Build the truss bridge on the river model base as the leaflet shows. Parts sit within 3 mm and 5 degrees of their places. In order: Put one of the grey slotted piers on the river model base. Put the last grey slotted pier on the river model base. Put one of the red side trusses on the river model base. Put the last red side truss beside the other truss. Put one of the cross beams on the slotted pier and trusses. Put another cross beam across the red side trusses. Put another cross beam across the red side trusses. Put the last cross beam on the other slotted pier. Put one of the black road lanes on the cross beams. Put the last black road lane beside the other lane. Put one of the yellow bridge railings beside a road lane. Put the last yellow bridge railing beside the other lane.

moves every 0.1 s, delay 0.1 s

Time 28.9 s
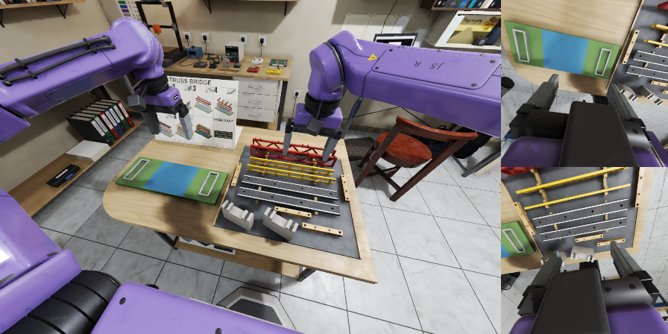C548 R535577332500600500598500479094e586522265 L440575352500600500598500479094e391535285 E513548

hold
E510500
E534501
E561501
E574502
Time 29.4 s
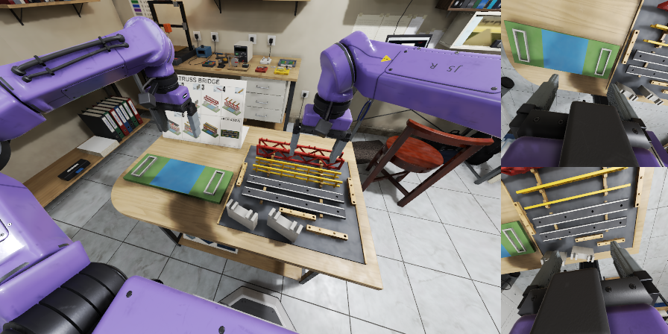C548 R546577327500600500595500468094e589522255 L454575358500600500595500468094e398535297 E519548

E564501
hold
hold
hold
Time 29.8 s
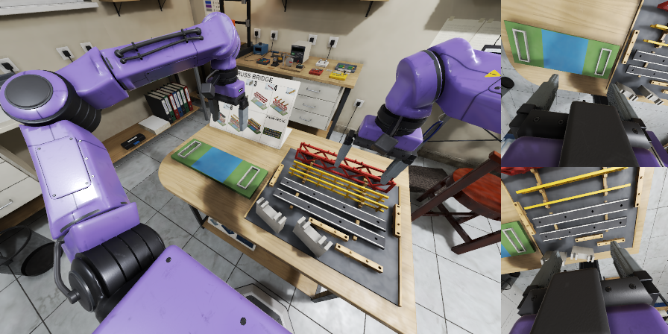C548 R566577315500600500586500448094e593522235 L483575364500600500586500448094e415534317 E532548

hold
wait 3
R506500491 L505499491500504500460
R513500481 L510499482500509500460
R521500469 L517502469500518500460
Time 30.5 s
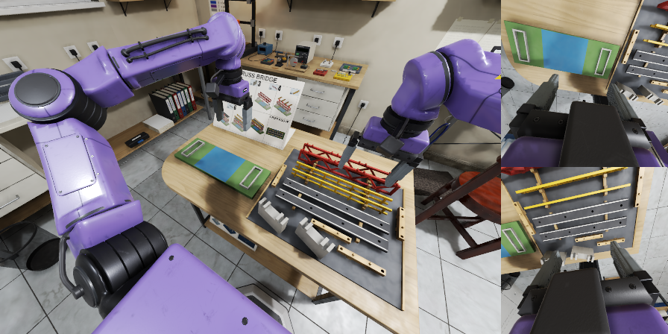C548 R567577314500600500585500448094e594522234 L484575364500600500585500447083e416534317 E532548

R526499461 L522506461500527500500
R529499457 L524513457500534500500e500507505
R530499455 L524518457500539500500
R531500455 L523522459500541500500
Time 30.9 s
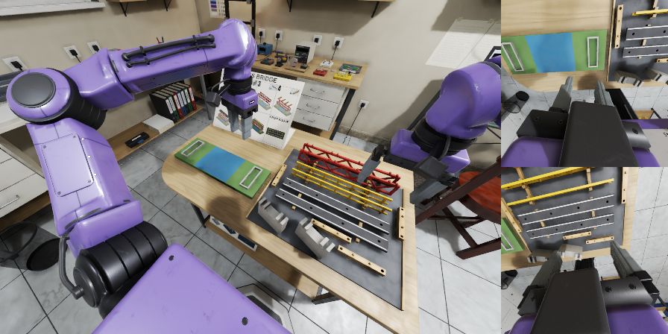C548 R577577299500600501585500448094e604522217 L493578349500600501561501420043e416536318 E532548

R531500455 L522523460499542500500
R531500454 L521524461499542500500
R531500454 L521525463499541500500e511510512
R529500457e515523457 L519525466499539499500e512511513
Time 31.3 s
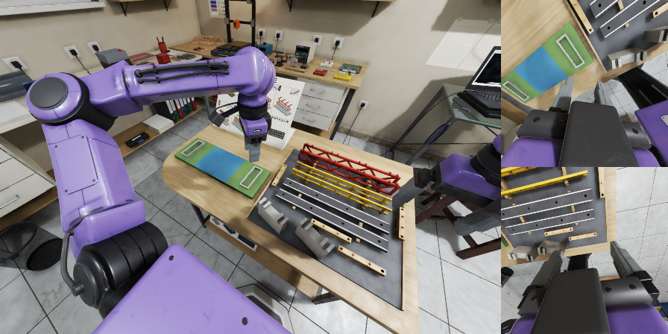C548 R587577285500600501585501448094e609525203 L500585337499600500519501402043e418537320 E532548

R527500460e511521461 L518524468499537499500e513510512
R522500469499501500500e499506467 L518526468500536500500e516509512
R513499482e493496479 L519529465500538500500
R505499493e493493491 L515524471500531500500
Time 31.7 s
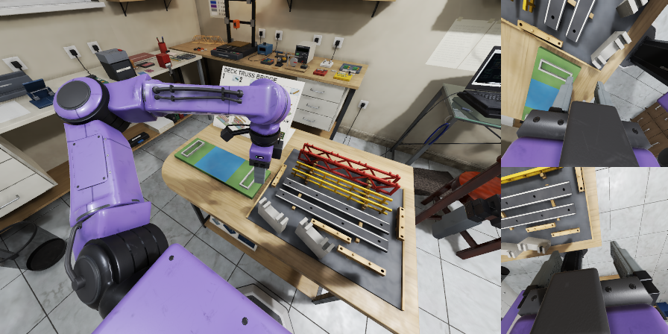C548 R597577271499600501585501448094e613532188 L507594325500600500471500404043e423541325 E532548

L508514484499518499500
hold
hold
hold
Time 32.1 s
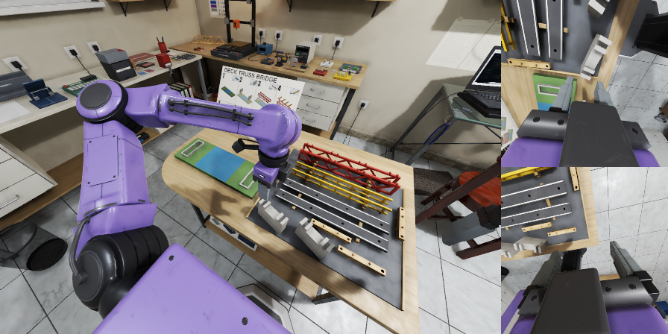C548 R599577269500600500585500447094e611530186 L511600317500600500445500416043e427543328 E532548

L501500499500500500500
L504504494500504500500
L507509488500508500500
L509515483500514500500
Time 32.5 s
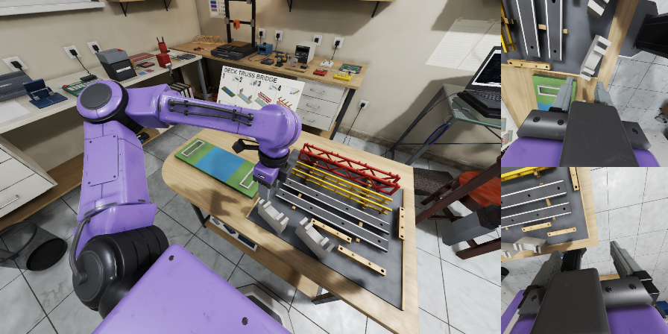C548 R599577269500600500585500447094e611530186 L512601316500600500443500418043e429543328 E532548

L510518482500517500500
L508520486500516500500
L506519490500511500500
L503514495500506500500
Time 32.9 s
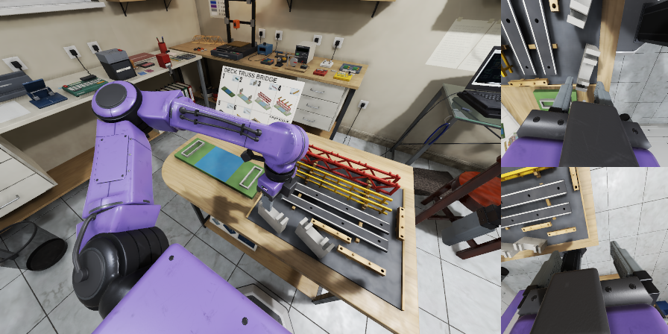C548 R599577269500600500585500447094e611530186 L515608310500600500428500430043e434545331 E532548

L502509497500503500500
hold
hold
L500500499
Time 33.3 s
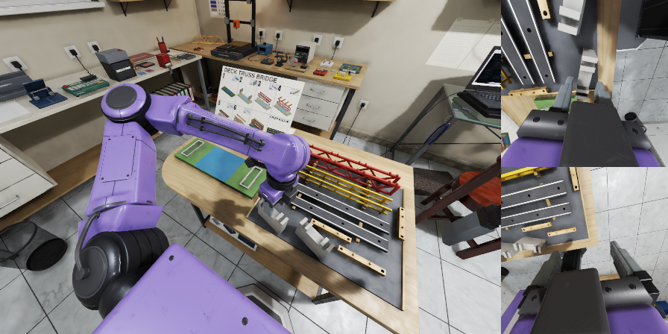C548 R599577269500600500585500447094e611530186 L516611309499600500426500433043e436545331 E532548

hold
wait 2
L499507500500500499500
L499514500
L499523500e500515506
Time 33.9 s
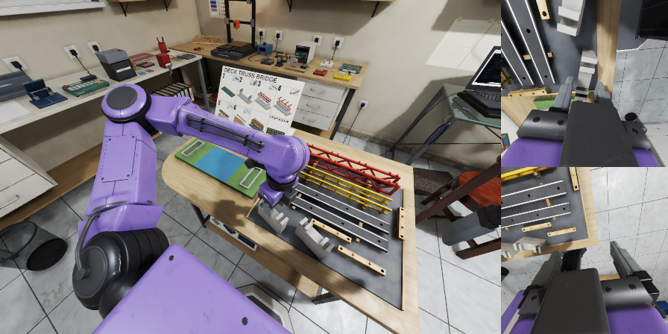C548 R599577269500600500585500447094e611530186 L515613309500600500426500433043e435547332 E532548

L500526500
L500525500
L500519500
L499511499
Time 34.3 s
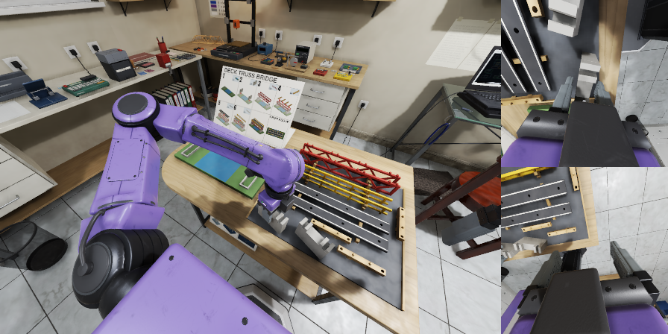C548 R599577269500600500585500447094e611530186 L515621309500600500426500433043e436551333 E532548

hold
L500501500
hold
hold
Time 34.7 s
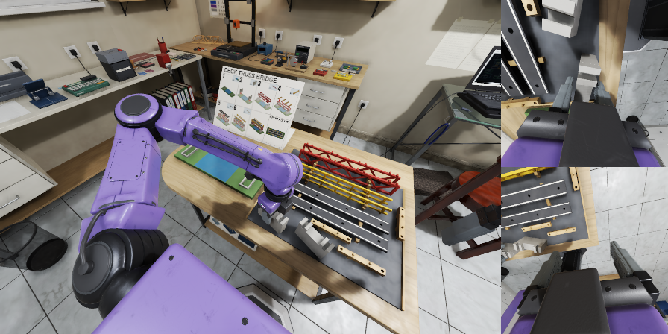C548 R599577269500600500585500447094e611530186 L515623309500600500426500433043e437552334 E532548

L500500500500500500460
L500500500500500500460
L500500500500500500462
hold
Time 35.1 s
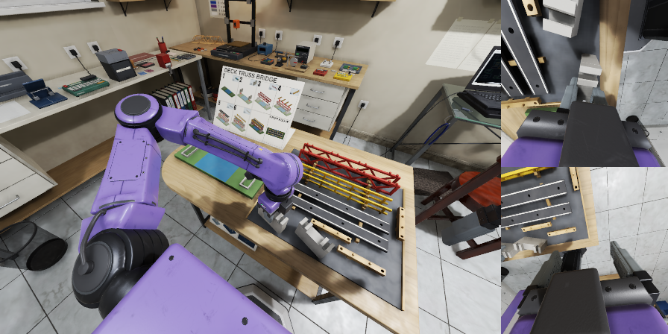C548 R599577269500600500585500447094e611530186 L515623309500600500426500433027e437552334 E532548

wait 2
L496493503
L492486508500498500500
L482480518500492500500
L474479527500486500500e462501490
L466480534500481500500
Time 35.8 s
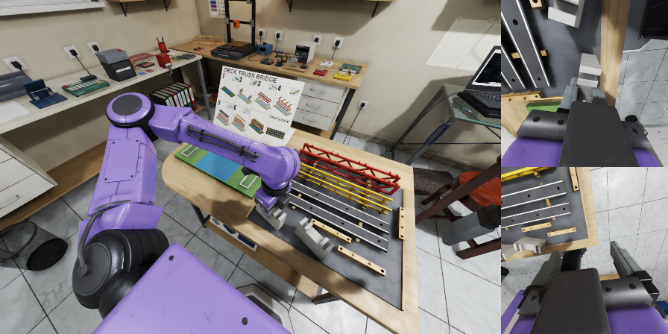C548 R599577269500600500585500447094e611530186 L511618313501600500430501429027e428551331 E532548

L463482537500479500500
L463485537500478501500
L464487536500477501500
L465490536500477501500
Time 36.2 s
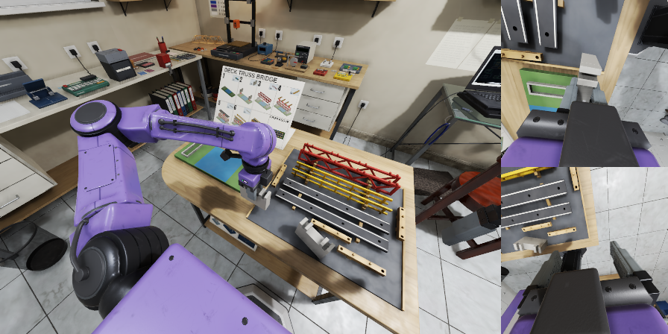C548 R599577269500600500585500447094e611530186 L499612326501600500450500413027e413554325 E532548

L466491535500477501500
L467493534500477501500
L467494533500477501500
L468495533501477501500
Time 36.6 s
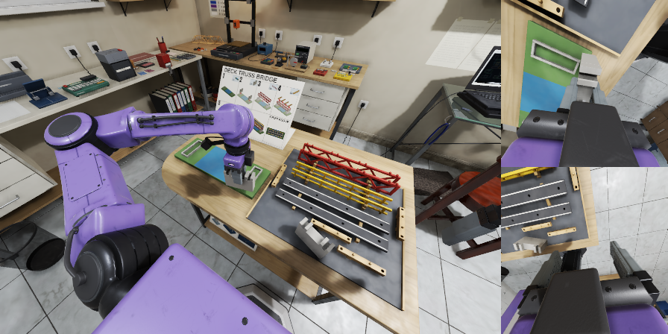C548 R599577269500600500585500447094e611530186 L486609338501600500477500403027e403558319 E532548

L468495533501477501500
L468496533500477501500
L468496533500477500500
L468498533500477501500
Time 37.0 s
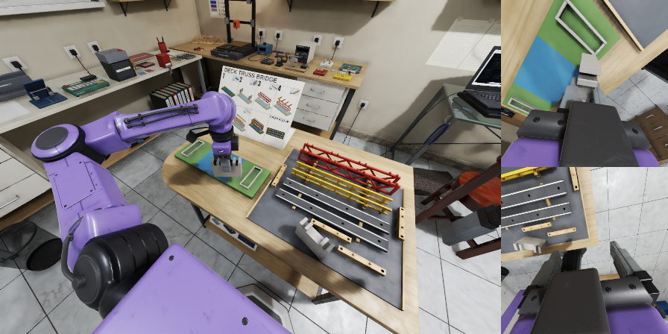C548 R599577269500600500585500447094e611530186 L476607349501600500502500400027e399561316 E532548

L468498532501477501500
L468499532500477501500
L468500533500477500500
L467500534500477500500
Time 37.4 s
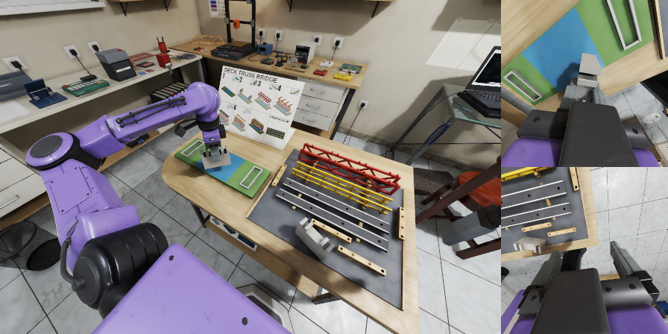C548 R599577269500600500585500447094e611530186 L464607360500600500530500405027e396564314 E532548

L466501534501478501500
L466502534501478501500
L465503535500477501500
L464505537500477500500
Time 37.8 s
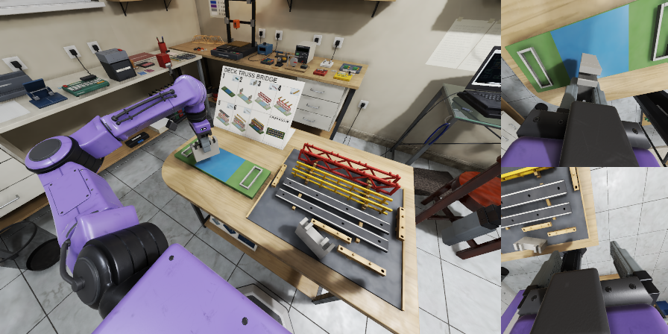C548 R599577269500600500585500447094e611530186 L451607374500600500559500419027e395566313 E532548

L463507539500478500500e505500506
L463510538501479500500
L465512535501481501500
L474513527501486501500
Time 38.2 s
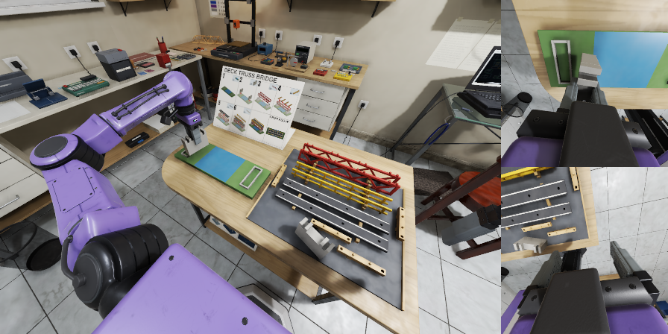C548 R599577269500600500585500447094e611530186 L437610388501600499579499438027e397565315 E532548

L484513518501492500500
L492510509501496500500
L496505504
L499502501
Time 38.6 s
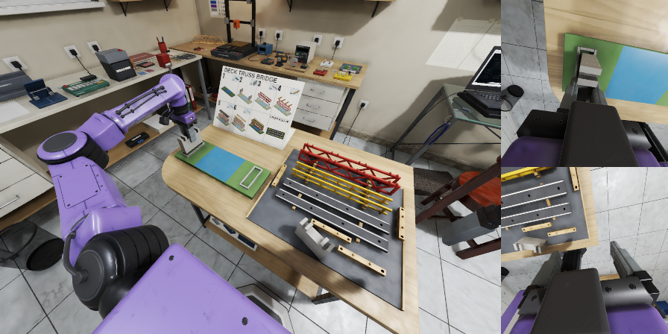C548 R599577269500600500585500447094e611530186 L431615394500600500585500447027e398565317 E532548

hold
L500500500
hold
hold
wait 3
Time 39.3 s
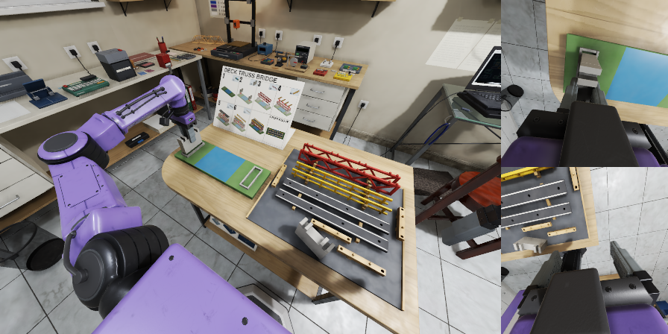C548 R599577269500600500585500447094e611530186 L431615394500600500585500447027e398565317 E532548

L501501500501500501500
L501502501
L500503501501500502500
L500504501
L500505500
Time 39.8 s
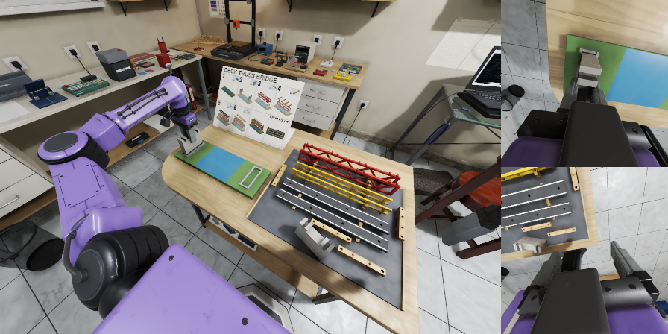C548 R599577269500600500585500447094e611530186 L431616394499600501585501447027e398565317 E532548

L500506499
L500506499
L500507500
L500506501
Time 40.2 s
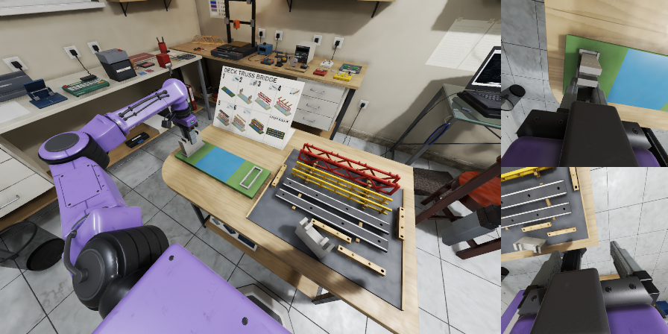C548 R599577269500600500585500447094e611530186 L431618394498600501585502447027e398565317 E532548

L500505500
hold
hold
hold
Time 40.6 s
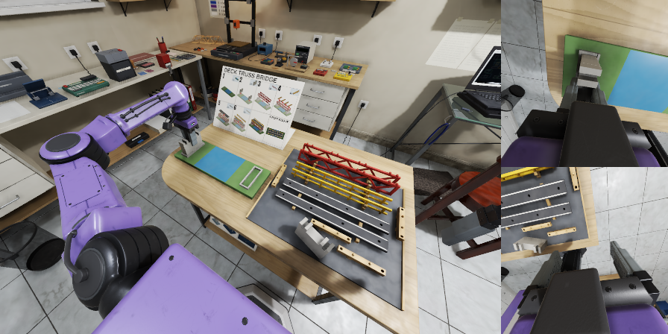C548 R599577269500600500585500447094e611530186 L431620394498600501585502447027e398566317 E532548

L499500500500500500515
hold
hold
hold
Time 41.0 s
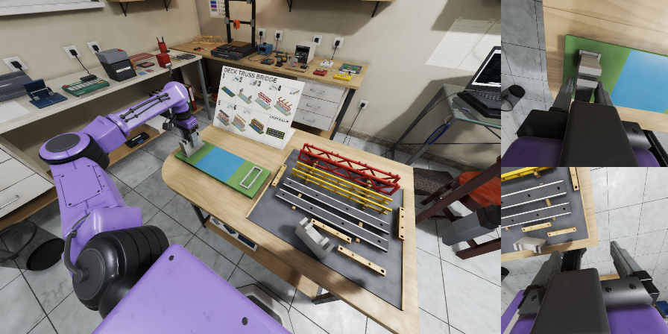C548 R599577269500600500585500447094e611530186 L431620394498600501585502447042e398566317 E532548

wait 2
L501490500
L502481499
L506470495500502500500
L512465489500504500500
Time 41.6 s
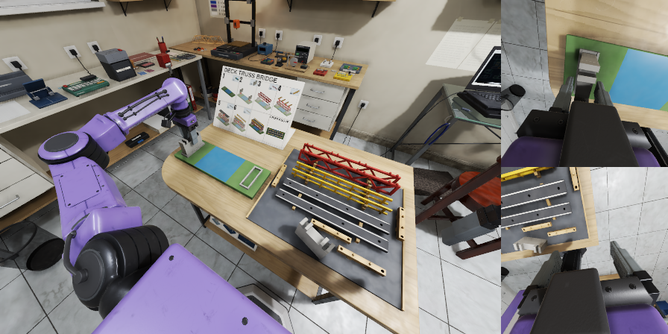C548 R599577269500600500585500447094e611530186 L431616394498600501585502447042e398565317 E532548

L525468477500509500500
L536476467500514500500
L544484459500519500500
L546488457499521500500
